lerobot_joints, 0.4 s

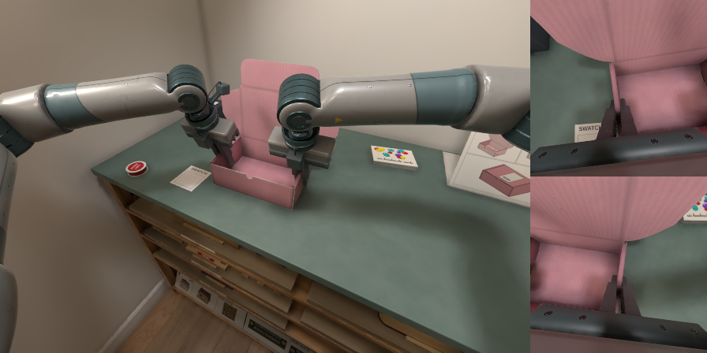R joints 104 12 -95 107 -99 91 -73, 589 18 41, 37 -8 -93, -21 -98 0, 9. L joints 97 50 -89 115 79 -80 53, 635 238 32, 37 -8 -92, -22 -98 0, 9. Torso joints 550. Base. Head 12 40. Camera 134 18 425, 75 16 -64, 21 -98 0
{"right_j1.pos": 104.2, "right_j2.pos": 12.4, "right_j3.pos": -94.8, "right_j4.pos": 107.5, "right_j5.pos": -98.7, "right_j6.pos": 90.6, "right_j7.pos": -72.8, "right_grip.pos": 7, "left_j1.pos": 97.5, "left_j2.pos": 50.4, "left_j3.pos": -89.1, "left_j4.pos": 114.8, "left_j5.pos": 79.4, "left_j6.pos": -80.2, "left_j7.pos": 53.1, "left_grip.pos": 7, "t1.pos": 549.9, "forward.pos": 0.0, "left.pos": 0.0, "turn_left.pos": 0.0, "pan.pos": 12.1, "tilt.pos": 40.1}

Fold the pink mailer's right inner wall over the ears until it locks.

{"right_j1.pos": 102.2, "right_j2.pos": 12.2, "right_j3.pos": -96.4, "right_j4.pos": 107.6, "right_j5.pos": -100.9, "right_j6.pos": 89.5, "right_j7.pos": -72.0, "right_grip.pos": 3, "left_j1.pos": 96.9, "left_j2.pos": 50.3, "left_j3.pos": -89.5, "left_j4.pos": 114.3, "left_j5.pos": 79.4, "left_j6.pos": -79.8, "left_j7.pos": 52.6, "left_grip.pos": 3, "t1.pos": 547.8, "forward.pos": -0.1, "left.pos": 0.1, "turn_left.pos": 0.0, "pan.pos": 12.2, "tilt.pos": 40.1}
